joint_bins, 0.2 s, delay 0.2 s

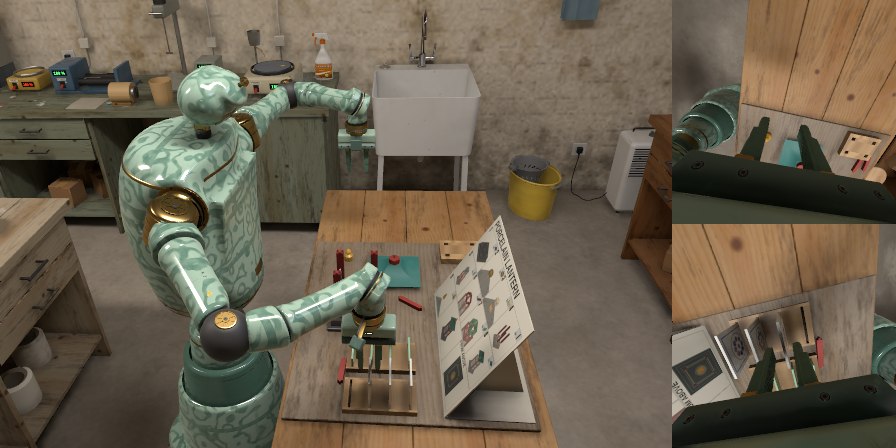R joints 74 54 -74 98 112 -109 -16, 483 -307 948, 0 0 -100, -100 -7 0, 25. L joints 109 81 -95 120 134 -117 -8, 375 388 1067, 0 0 -100, 100 7 0, 40. Torso joints 353. Base. Camera 581 -1159 1839, -15 83 -53, 99 15 -4

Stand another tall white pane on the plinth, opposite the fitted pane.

122 126 128 125 121 134 124 31 128 128 128 128 128 128 128 93 128 128 128 128
